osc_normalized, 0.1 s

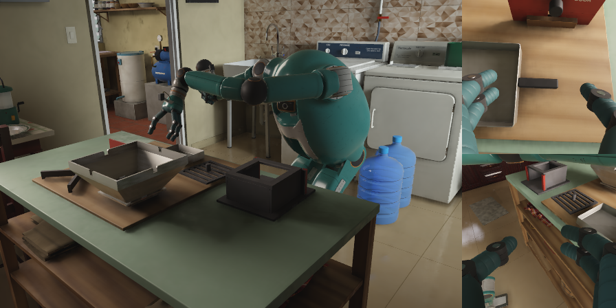R 416 -70 176, 16 89 -42, 98 -18 -1, 51, tips 0 -35 145, 12 33 146, -12 33 146. L 679 -39 83, 56 20 -80, 35 -94 0, 98, tips 0 58 146, 12 -57 147, -12 -57 147. Base. Camera 1122 1307 489, -45 -83 -33, -87 49 -3

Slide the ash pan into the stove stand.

[0.000, 0.000, 0.000, 0.000, 0.000, 0.000, 0.18, 0.000, 0.000, 0.000, 0.000, 0.000, 0.000, 0.000, 0.000, 0.000, 0.000, 0.000, 0.000, 0.000, 0.000, 0.000, -0.55, 0.000, 0.000, 0.000, 0.000, 0.000, 0.000, 0.000, 0.000, 0.000, 0.000, 0.000, 0.000]
